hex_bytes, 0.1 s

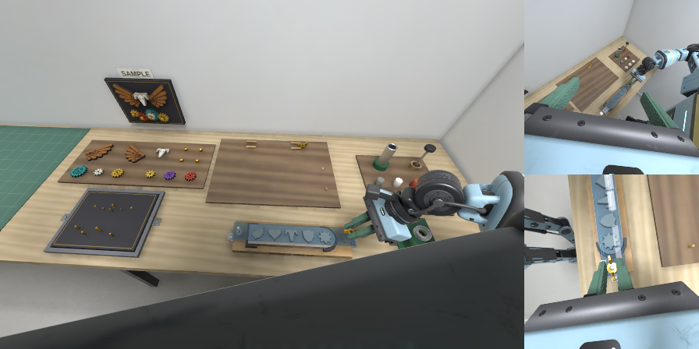R 231 512 227, -50 87 1, -2 -2 100, 17. L -126 18 246, 66 64 41, 53 0 -85, 110. Base. Head -11 51. Camera 596, 0 78 63, 100 0 0

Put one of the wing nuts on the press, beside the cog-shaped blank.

7EF800820800800800E60800800800800800800000800800800800800
